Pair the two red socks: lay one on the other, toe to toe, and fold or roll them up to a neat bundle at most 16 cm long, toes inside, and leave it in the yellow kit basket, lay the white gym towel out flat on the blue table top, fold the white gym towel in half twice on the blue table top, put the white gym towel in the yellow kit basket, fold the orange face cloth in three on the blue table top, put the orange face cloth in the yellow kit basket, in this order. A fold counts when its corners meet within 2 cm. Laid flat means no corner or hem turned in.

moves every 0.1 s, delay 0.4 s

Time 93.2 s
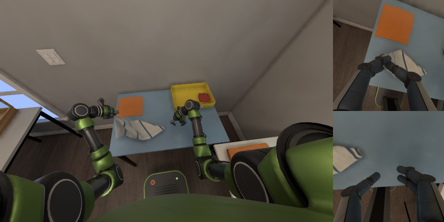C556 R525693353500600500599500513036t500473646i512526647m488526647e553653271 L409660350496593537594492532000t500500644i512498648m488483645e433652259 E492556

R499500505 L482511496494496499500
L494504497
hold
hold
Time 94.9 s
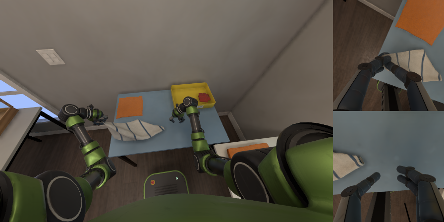C556 R524694358500600500599500513036t500473646i512526647m488526647e552652276 L390673347498598517589494545000t500500644i512498648m488483645e425648265 E492556

R442533499501506499500
R452531499501505500500
R465529499501504500500
R480527499 L501499499
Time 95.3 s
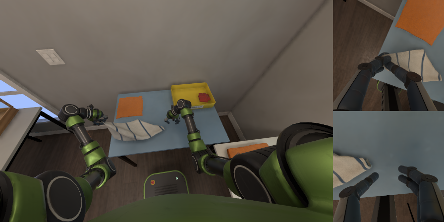C556 R509702358502600500600498508043t500469646i512530647m488529647e548651277 L390673347498598517589494545000t500500644i512498648m488483645e425648265 E492556

R490526499
R496526499
R499524499
R500517499
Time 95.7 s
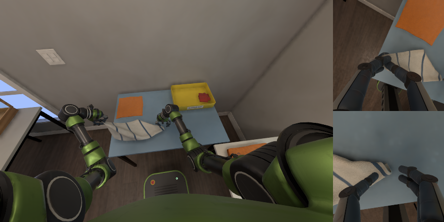C556 R495712358503600500600497503043t500469646i512530647m488529647e544650279 L391673347498598517589494545000t500500644i512498648m488483645e425648265 E492556

R501508499
hold
Rt500498501
hold
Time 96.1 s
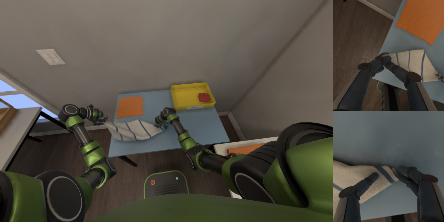C556 R492721358503600500600497502043t500469646i512530647m488529647e542649281 L390673347498598517589494545000t500500644i512498648m488483645e425648265 E492556

Rt500497501
R502504499t500504501i500494500m500494500
R500503499
R499503499m500494499
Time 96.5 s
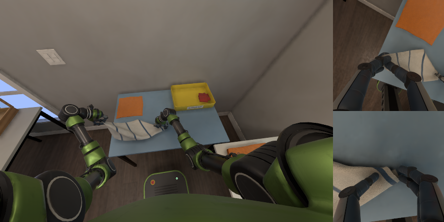C556 R491722359502600501600498502042t500471645i512530647m488529647e542649282 L390673348498598517589494545000t500500644i512498648m488483645e425648265 E492556

R499503499t500505500i500494499m500494499
R500504499t500505500i500494500m500494500
R500504499t500505500i500494500m500495500
R500504499i500495500m500495500
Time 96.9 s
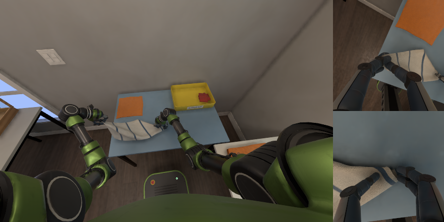C556 R491722359501600501600499502036t500473645i512526647m488525647e542649282 L390673348498598517589494545000t500500644i512498648m488483645e425648265 E492556

R499503499t500499501i500494500m500494500
Ri500494500
R499503499i500495500m500495500
R499503499i500494500m500494500
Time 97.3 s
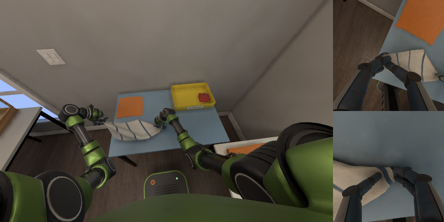C556 R490722359501600501600499502025t500477645i512520647m488519647e542649282 L390673348498598517589494545000t500500644i512498648m488483645e425648265 E492556

R498503499i500494500m500494500
R498502499t500496501i500494500m500494500
R497502499i500493499m500494499
R497501499i500493499m500494499
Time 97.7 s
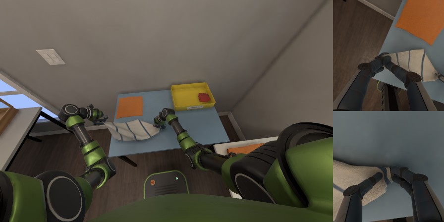C556 R489722359502600500600498502017t500479645i512513647m488513647e541649282 L390673348498598517589494545000t500500644i512498648m488483645e425648265 E492556

Ri500494499m500494499
Ri500494500m500495500
Ri500495500m500495500
Rt500500501i500498499m500498499
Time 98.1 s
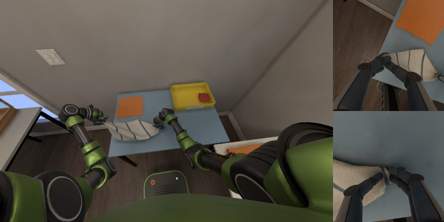C556 R488722359502600500600498502010t500480644i512507647m488507647e541649282 L390673348498598517589494545000t500500644i512498648m488483645e425648265 E492556

Rt500506499i500494497m500495497
Rt500511497i500491495m500492496
Rt500512496i500490495m500491496
hold
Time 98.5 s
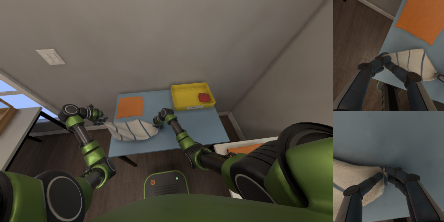C556 R488722359502600501600498502006t500479645i512503648m488503647e541649282 L390673348498598517589494545000t500500644i512498648m488483645e425648265 E492556

hold
R509487502501500500500 L505497503501501501500
R516473507503499500500 L510495506502502501500
R524456512505499500500 L515492510503503502500
R528447515506499500500 L518490512504504502500
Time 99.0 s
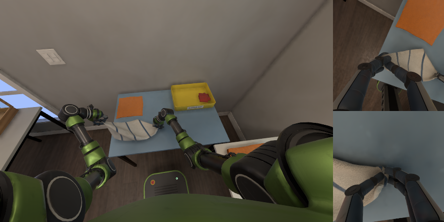C556 R487722359502600501600498502001t500482644i512500646m488500645e541649282 L390673348498598517589494545000t500500644i512498648m488483645e425648265 E492556

R531442517506499501500 L519490514504505502500
R533441518507498501500 L520490516504506502500
R538443520508498501500 L522489518505507503500
R542445523509497500500 L525488520505507503500
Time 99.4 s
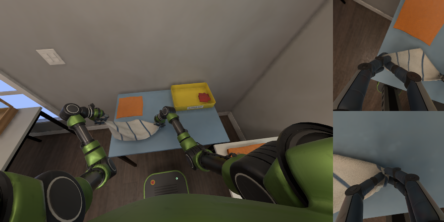C556 R491715361502600503600498503000t500483644i512500645m488500645e543650280 L393672349497598519590494543000t500500644i512498648m488483645e426648265 E492556

R548447526510497501500 L529487523506508503500
R552449529512497501500 L532486525507509504500
R556452531513497501500 L534486527508510504500
R558454532513497501500 L535486527508510504500
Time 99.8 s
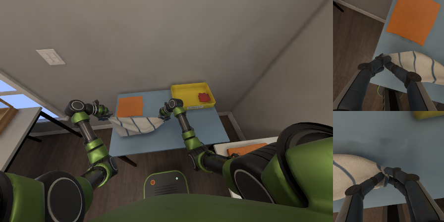C556 R502695367500599512600499505000t500483644i512500645m488500645e546650280 L399669355496597524593495537000t500500644i512498648m488483645e427648267 E492556

R558454532513496501500 L535487528508510504500
R556459529511497501500 L533490525506510504500
R545479515504497500500 L527504512500508502500m500503499
R533504497495499499500 L521521495493505500500
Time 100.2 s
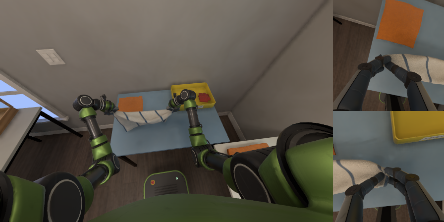C556 R519678377498597525600500508000t500483644i512500645m488500645e550650283 L409665364495595532596496527000t500500644i512498648m488484645e430648270 E492556

R520527479489499498500 L513535478488503499500
R512539467486500497500 L509542466486501498500
R507544458487500497500 L506545457486501498500
R506544453488500498500 L506546452488500498500
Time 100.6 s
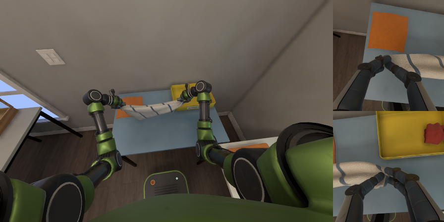C556 R538664387496593537599500512000t500483644i512500645m488500645e556647289 L420662372495592538599499516000t500500644i512498648m488484645e432646274 E492556

R506545449489500499500 L507546450489500498500
R507545449489500499500 L507545449490500499500
R508546449489500498500 L507545450490500499500
R508545450490500498500 L507545450490500499500
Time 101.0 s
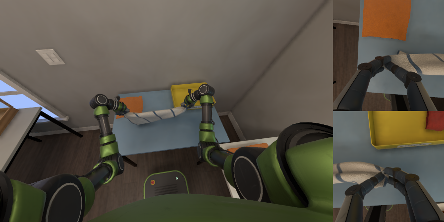C556 R544678376498598522599499513000t500483644i512499645m488500645e557650282 L425677361497597522599500513000t500500644i512498648m488484645e436650266 E492556

R507544452490500498500 L506543452490500498500
R505543456491501499500 L506540456491500499500
R504542465 L505533466494500499500
R504541474 L504526475
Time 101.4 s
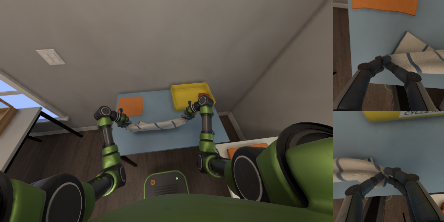C556 R546693359499600509599499513000t500483644i512499645m488500645e556653269 L427693344499599510599500513000t500500644i512498648m488484645e439653254 E492556

R503538482 L502519482
R502534486 L502516486
R501522491 L501510491
R501511495 L501505495
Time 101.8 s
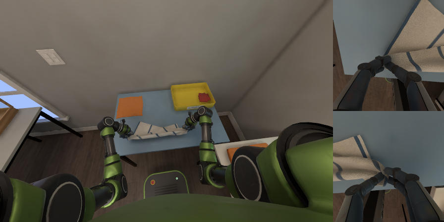C556 R548709345501600500599499512000t500483644i512499645m488500645e556655260 L429707330500600501599500513000t500500644i512498648m488484645e442654246 E492556

hold
hold
L500499499
hold
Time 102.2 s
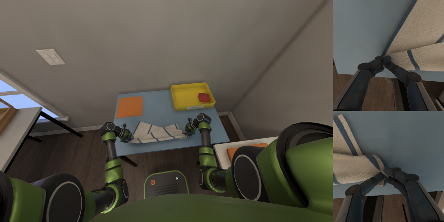C556 R548719340501600500599499512000t500483644i512499645m488500645e555655257 L429712326500600501599500513000t500500644i512498648m488484645e444655242 E492556

hold
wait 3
R502499499t500508497i500496497m500496497
R504499500t500502499i500507500m500507500
R505499500t500495501i500519501m500519501
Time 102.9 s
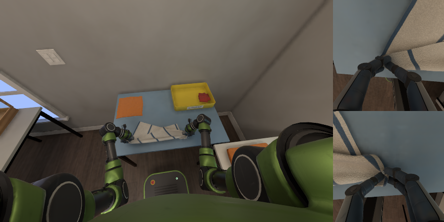C556 R549720340501600500599499512000t500483644i512499645m488500645e555655257 L429712325500600501599500513000t500500644i512498648m488484645e444655242 E492556

R506500500t500493502i500522502m500521502
R506500500t500492502i500519501m500518501
R506500500i500510501m500510500
R505499500t500498500m500504500
R505499499m500501500
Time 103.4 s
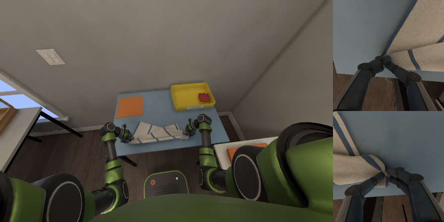C556 R550719340501600500599499512016t500480645i512513646m488514646e556655257 L429712325500600501599500513000t500500644i512498648m488484645e444655242 E492556

hold
hold
hold
hold
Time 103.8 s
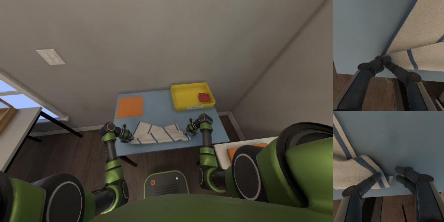C556 R552720341501600500599499512030t500475646i512523647m488523646e556655258 L429712325500600501599500513000t500500644i512498648m488484645e444655242 E492556

R499485500t500499500i500501500m500501500
R494472503500499500500
R475471516500496499500
R453481529500494499500
R436493539500492499500 L499500499
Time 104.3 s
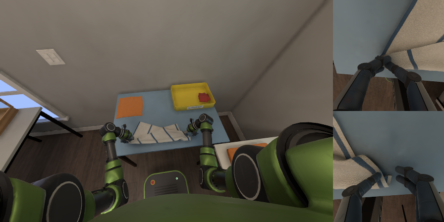C556 R552719341501600500599499512031t500475645i512523647m488523647e556655258 L429712325500600501599500513000t500500644i512498648m488484645e444655242 E492556

R430500542501492499500
R435506538501492499500
R445510532501493499500
R463516521
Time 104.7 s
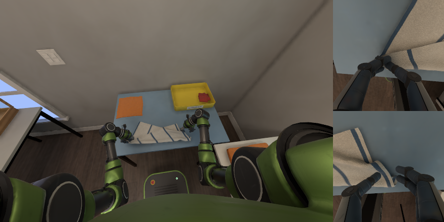C556 R542711347502600500599498517032t500475645i512524647m488524647e555654262 L429712325500600501599500513000t500500644i512498648m488484645e443655243 E492556

R478522512
R491526504
R497527501
R500519500
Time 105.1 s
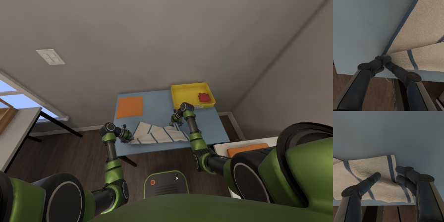C556 R522714360504600500597496526032t500475645i512524647m488524647e551651277 L429712325500600501599500513000t500500644i512498648m488484645e444655242 E492556

hold
hold
hold
R501505499500499499500
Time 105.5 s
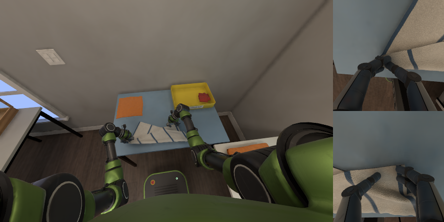C556 R517723362503600501596497527032t500475645i512524647m488524647e549649284 L429712325500600501599500513000t500500644i512498648m488484645e444655242 E492556

Rt500499501m500499500
hold
R500504499t500503501i500495500m500495500
R499503499
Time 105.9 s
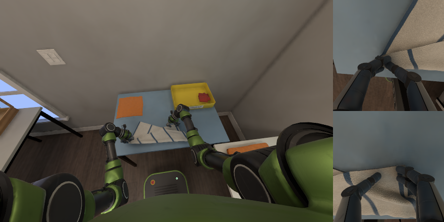C556 R517723363503600501596497527032t500475645i512524647m488524646e549649284 L429712326500600501599500513000t500500644i512498648m488484645e444655243 E492556

R499503499t500503501i500495500
R499503499t500504500i500494500m500495500
R499503498t500504500m500495500
R498504498t500504500i500494500m500495500
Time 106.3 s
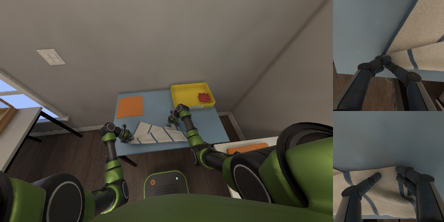C556 R517723363503600501596497528028t500477645i512522647m488522647e549649285 L429712326500600501599500513000t500500644i512498648m488484645e444655243 E492556

R498504498t500504501i500494500m500495500
R498504498t500504501i500494500m500495500
R498503498t500504501i500494500m500495500
R498503498t500505500i500494499m500494500
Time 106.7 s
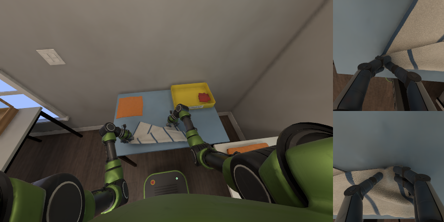C556 R516723363503600501596496528021t500480645i512518647m488518647e549649284 L429712325500600501599500513000t500500644i512498648m488484645e444655243 E492556

R498503498t500505500i500493499m500494500
R498503498t500505500i500494500m500494500
R499502498t500505500i500494500m500494500
Rt500505500i500494500m500493499
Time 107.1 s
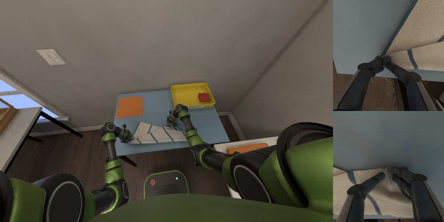C556 R515722362504600501596496528010t500485646i512512647m488514647e548649284 L429712325500600501599500513000t500500644i512498648m488484645e444655243 E492556

Rt500503500i500493499m500493499
R501502498t500501500i500492499m500493499
Ri500497498m500493499
Rt500505498i500495497m500496498
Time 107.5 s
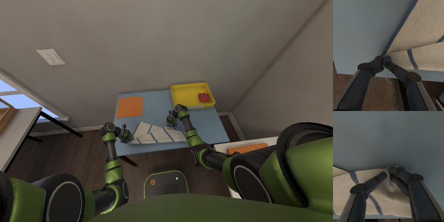C556 R514722362504600501596496527003t500489646i512508648m488510648e548649284 L429712325500600501599500513000t500500644i512498648m488484645e444655242 E492556

Rt500510496i500491496m500492496
Rt500515494i500487495m500489495
Rt500516493i500486494m500488494
hold
L501499499
R503492496500501501500 L501493499
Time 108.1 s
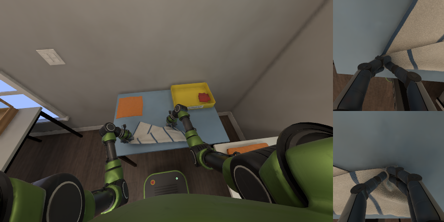C556 R514722362504600501596496527000t500489646i512506647m488506648e548649284 L429712325500600501599500513000t500500644i512498648m488484645e444655242 E492556

R505479494501503501500 L502483500501498500500
R508463492502505501500 L503473500502497500500
R510451490503506501500 L505465499503496500500
R512445488503506502500 L505461499503496500500
R513443488503506502500 L506459500503496500500
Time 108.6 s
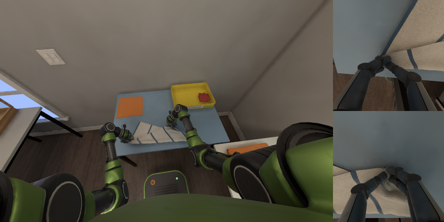C556 R515721361503600501596497527000t500490646i512505648m488505647e548649283 L429711325500600501599500513000t500500644i512498648m488484645e444655242 E492556

R514442487503507502500 L506456501503495500500
R515440486504508502500 L506453501504494500500
R519438482505511503500 L508447501505492500500
R522435479506513503500 L509441500507491500500
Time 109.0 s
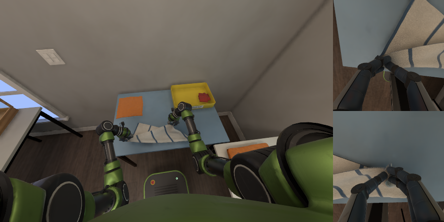C556 R518705358501600504598498520000t500490646i512505648m488505647e550652276 L431699325500600504598499518000t500500644i512498648m488484645e444655240 E492556

R525433476507515504500 L511437500508490500500
R526433474507516504500 L511435500508489500500
R527433474507516504500 L512434501508489499500
R526435475507516504500 L511435502508489499500
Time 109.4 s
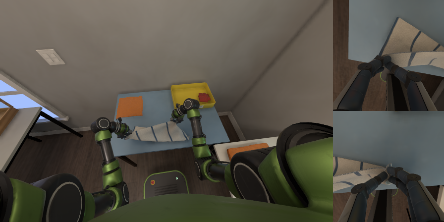C556 R523684353499600510600500510000t500490646i512505647m488505647e552653269 L433683326500600509597498525000t500500644i512498648m488484645e445655239 E492556

R523443478506514503500 L510443501507491499500
R519453482505511503500 L508453501506493500500
R513469488503507501500 L505469500504495500500
R507484493502504501500
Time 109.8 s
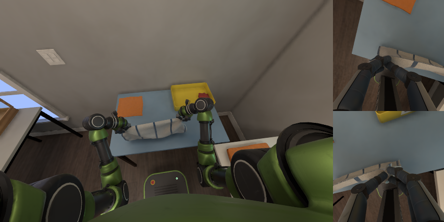C556 R532661346497598519600505491000t500490646i512504647m488505647e554654262 L437660327498598519593495537000t500500644i512498648m488484645e444655242 E492556

hold
L500499499t500490495
hold
hold
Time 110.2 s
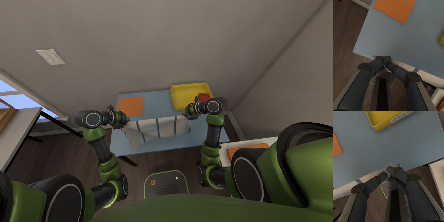C556 R538646340496597526597509479000t500490646i512504647m488505647e555654261 L439645328496597525589492545000t500500644i512498648m488484645e442654248 E492556

hold
hold
hold
hold
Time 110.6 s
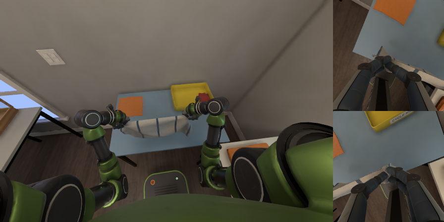C556 R538646340496597526597510479000t500490646i512504647m488505647e555654261 L440645328496597525589492545000t500500644i512498648m488484645e442654248 E492556

hold
hold
R501499499
hold
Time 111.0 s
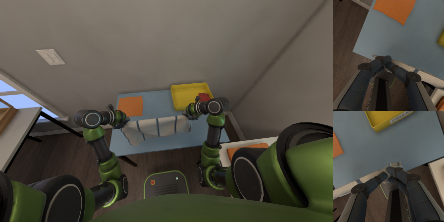C556 R538646340496597526597510479000t500490646i512504647m488505647e555654261 L439645328496597525589492545000t500500644i512498648m488484645e442654248 E492556

hold
hold
hold
hold
